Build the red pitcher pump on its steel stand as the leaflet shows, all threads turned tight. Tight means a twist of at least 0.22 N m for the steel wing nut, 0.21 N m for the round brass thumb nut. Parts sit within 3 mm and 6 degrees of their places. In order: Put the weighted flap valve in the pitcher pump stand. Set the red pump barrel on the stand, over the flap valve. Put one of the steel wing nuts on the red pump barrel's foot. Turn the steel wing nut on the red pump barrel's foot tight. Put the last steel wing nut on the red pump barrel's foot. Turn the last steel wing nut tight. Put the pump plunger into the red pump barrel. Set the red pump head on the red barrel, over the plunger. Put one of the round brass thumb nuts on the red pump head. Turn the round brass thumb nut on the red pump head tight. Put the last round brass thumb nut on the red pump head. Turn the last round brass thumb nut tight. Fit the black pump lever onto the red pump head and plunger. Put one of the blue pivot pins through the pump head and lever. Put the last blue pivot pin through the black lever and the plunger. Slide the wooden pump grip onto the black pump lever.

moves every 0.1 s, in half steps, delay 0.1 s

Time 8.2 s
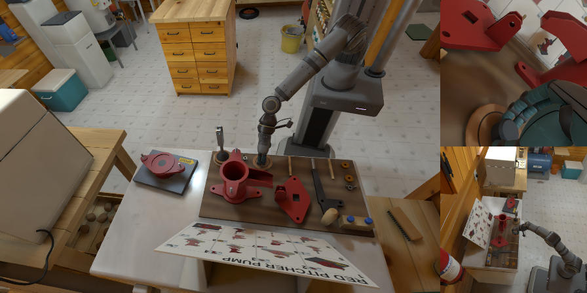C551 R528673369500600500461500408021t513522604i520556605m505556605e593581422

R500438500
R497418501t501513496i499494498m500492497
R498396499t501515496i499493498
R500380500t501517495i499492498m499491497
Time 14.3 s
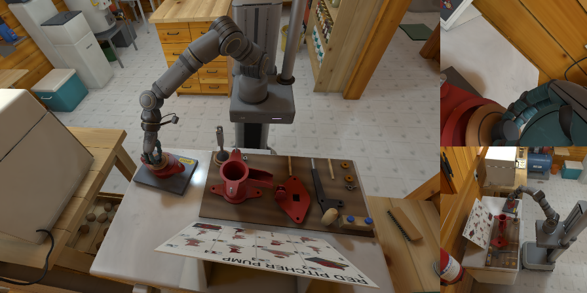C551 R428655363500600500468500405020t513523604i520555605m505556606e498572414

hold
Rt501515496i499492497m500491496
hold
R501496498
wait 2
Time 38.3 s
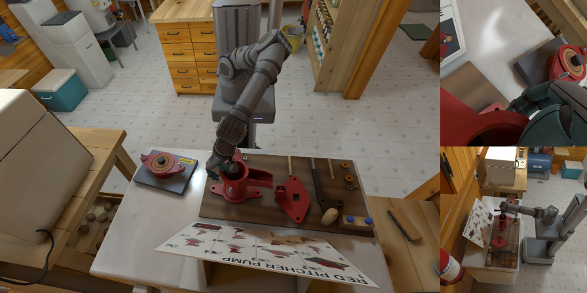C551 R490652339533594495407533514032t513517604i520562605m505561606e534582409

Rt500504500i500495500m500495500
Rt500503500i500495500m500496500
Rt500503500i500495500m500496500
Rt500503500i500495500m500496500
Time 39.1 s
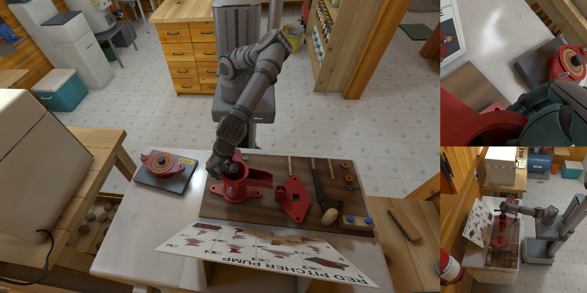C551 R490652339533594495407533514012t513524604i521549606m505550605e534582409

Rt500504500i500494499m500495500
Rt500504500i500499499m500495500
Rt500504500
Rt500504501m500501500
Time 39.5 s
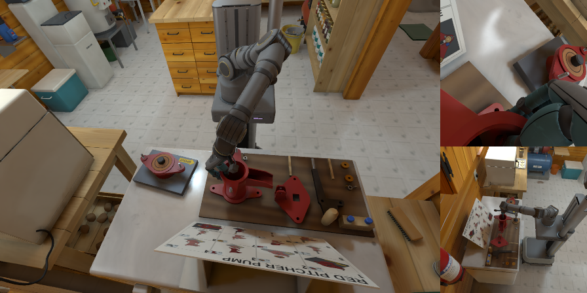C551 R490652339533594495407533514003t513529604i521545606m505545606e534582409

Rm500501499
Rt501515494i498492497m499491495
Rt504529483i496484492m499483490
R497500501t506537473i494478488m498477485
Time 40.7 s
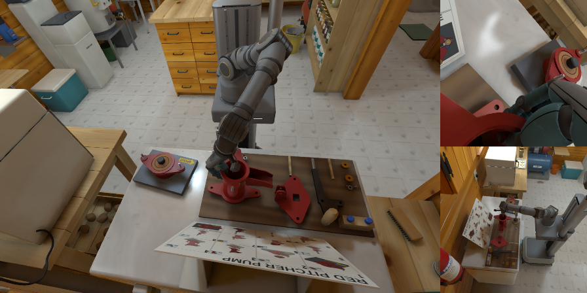C551 R490649339531595496406531514000t514533603i522544605m506546606e534582410

R448422508498504493500i494480489
R431412508498506493500
R419402512499506491500
R411400516497506490500
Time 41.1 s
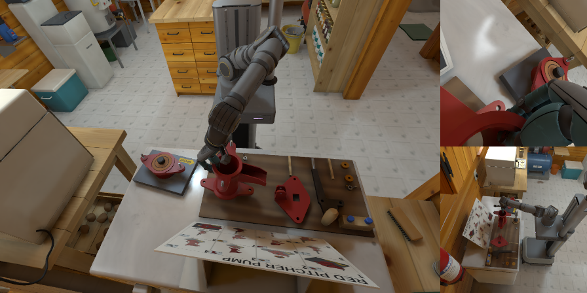C551 R483639339531595495406531515000t514534603i520545605m506546606e531579409

R408400519497506490500
R406402522497506492500
R407416527497506492500
R405430530497506492500
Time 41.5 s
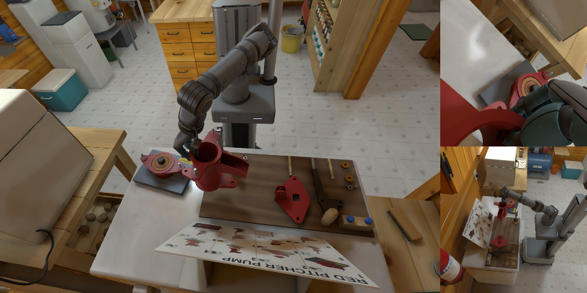C551 R468624341532595494407533519000t514534603i520545605m506546606e521576408

R400450537497508490500
R391464544497508490500
R388476554497508490500e437500491
R385480561497508492500e439500496
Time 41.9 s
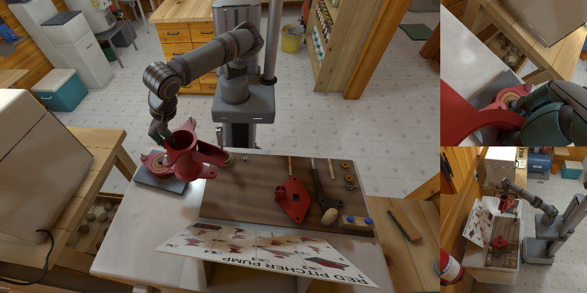C551 R452616346534594492409534522000t514534603i520545605m506546606e511574407

R389486567497508492500e439498498
R393486569497508492500e434498505
R407488565497506492500e438496506
R420490560497506492500e446500507
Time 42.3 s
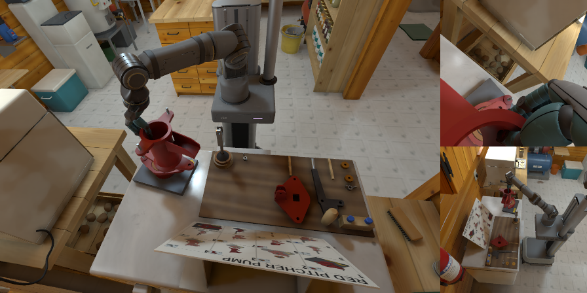C551 R434615356535593490411536526000t514534603i520545605m506546606e502574406

R441494548e457498507
R455498539498504493500e466502506
R473506526e477502504
R483510517e484502503
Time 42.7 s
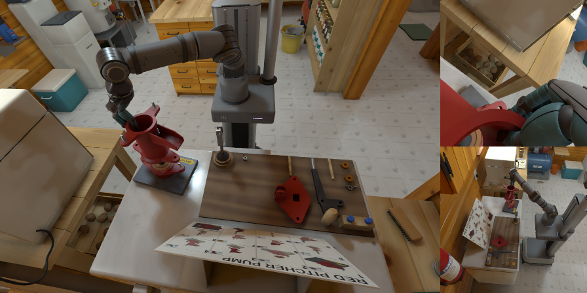C551 R422616364535593489412537529000t514534603i520545605m506546606e495574406

R492508510e490500503
Re492500503
hold
hold
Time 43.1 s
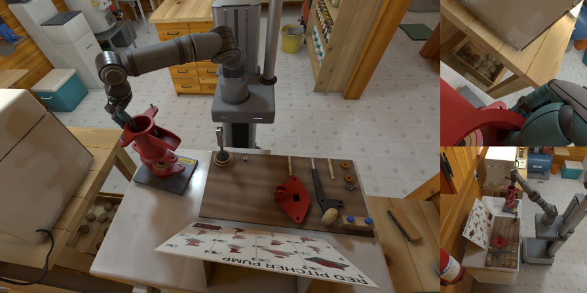C551 R420619366536593489412537529000t514534603i520545605m506546606e495575406

hold
R500488504497500492500
R500490504495500492500
R500498504495498490500
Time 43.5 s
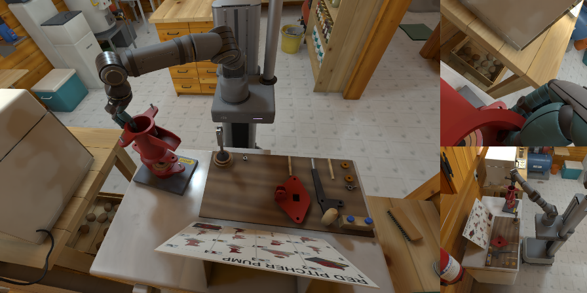C551 R420619366536593489412538529000t514534603i520545605m506546606e495575406

R503508503495496492500
R503516503497492492500
R504518501496490494500
R506518502496490494500
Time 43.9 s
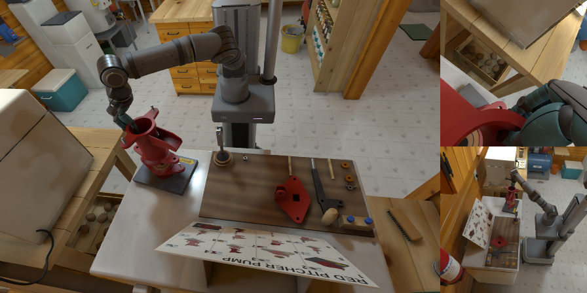C551 R420622366538592489412539526000t514534603i520545605m506546606e494575406

R503516503496492494500
R503508503
hold
hold
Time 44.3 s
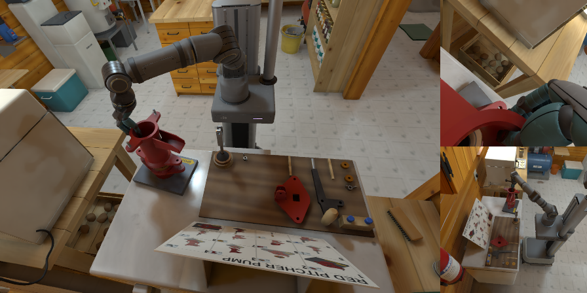C551 R421626366538592490411540522000t515534603i520545605m506546606e495575406

hold
R500492504
R500496504500498496500
R500498504499498497500
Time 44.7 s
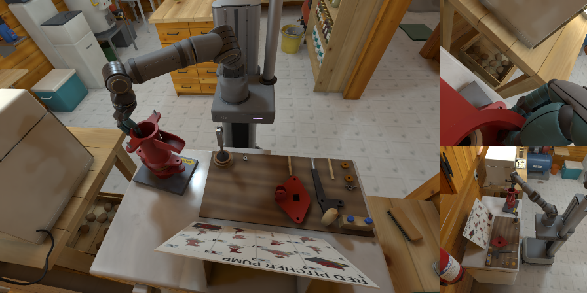C551 R421626366538592490411540522000t515534603i520545605m506546606e496575406

R501500503
R501500503
R500500504
R499500504
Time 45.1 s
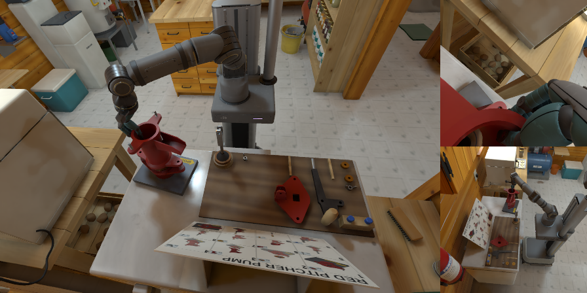C551 R421628366537592491410538522000t515534603i520545605m506546606e496575406

R499500504
R500498504
hold
hold
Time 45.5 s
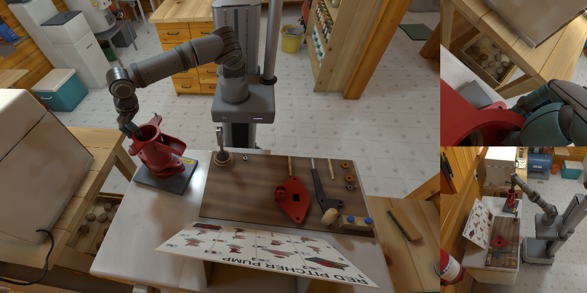C551 R421630366537592491410538522000t515534603i520545605m506546606e496575405

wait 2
R499488502
hold
R499494502498500493500
R499500502500500494500
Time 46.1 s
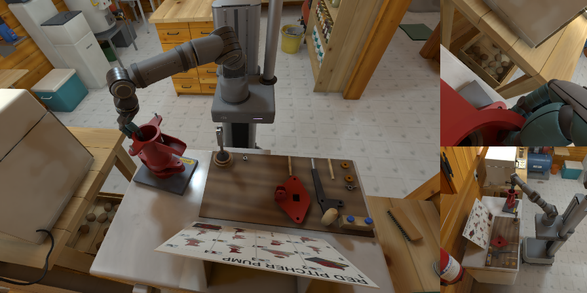C551 R421630366537592491410538522000t515534603i520545605m506546606e497575405

R499506502
R499508504
R500508504
R500506504
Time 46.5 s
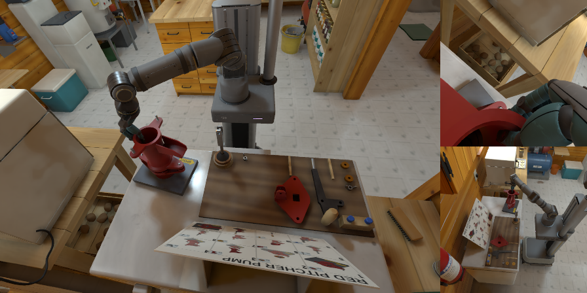C551 R420633366538592492410538522000t515534603i520545605m506546606e496576404

hold
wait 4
R500490504
R502490505
hold
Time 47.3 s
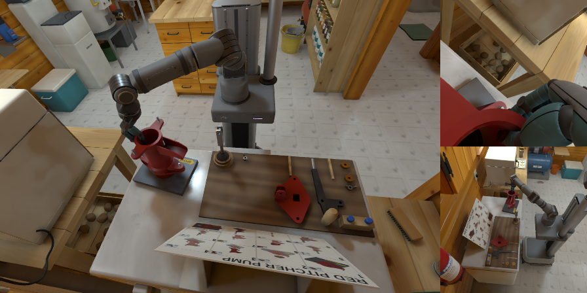C551 R421634366537592492410538522000t514534603i520545605m506546606e496576404

hold
R500490504
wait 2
R503500503500500500500t502520490i497489495m499488493
Rt500501500i500499500m500499500
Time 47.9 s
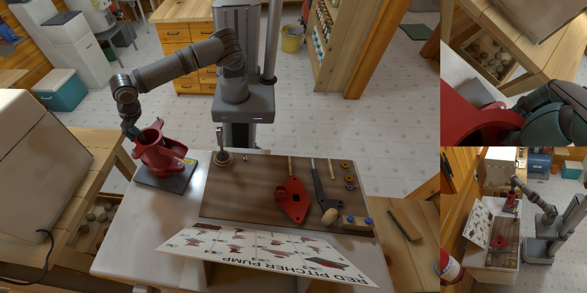C551 R421634366537592492410538522000t515534603i520545605m506546606e497576404

Rt500499500i500501500m499501500
Rt499499500i500502500m499502500
Rt499499500i500502500m500503500
Rt499498500i500502500m500503500
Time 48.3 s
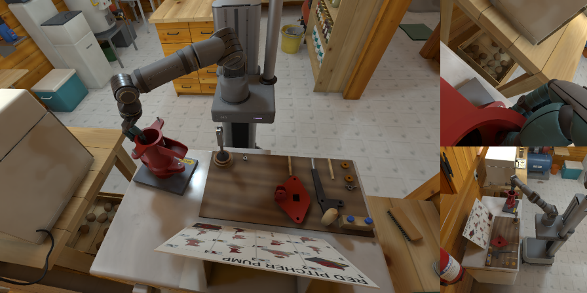C551 R421634367537593492410537522004t515531604i520548606m506547606e497576404

Rt499490500i500509499m499510499
Rt499488500i500513498m499511499
Rt499492500i500510499m500508499
Ri500504500
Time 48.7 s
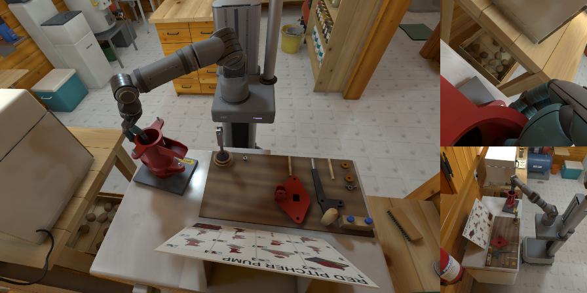C551 R421634367537592492410538522022t514522604i520557605m505557605e497576404

Rt499499501
hold
R498490499
R498472499
R497450501
